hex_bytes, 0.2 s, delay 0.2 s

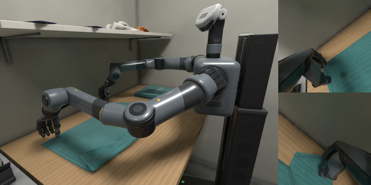R -267 386 1080, 1 100 0, -86 1 51, 35, tips 17 21 123, 26 72 125, 6 73 125, -15 73 121. L -412 386 625, 1 100 0, 86 -1 -51, 35, tips 17 -21 124, 26 -73 124, 6 -73 124, -15 -73 121. Base. Camera 1251, -1 31 95, 100 3 0

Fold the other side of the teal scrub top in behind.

7D486E8997FA805816A138008008008008008008008008008008008007F578489080480A820A32800800800800800800800800800800800800800800800
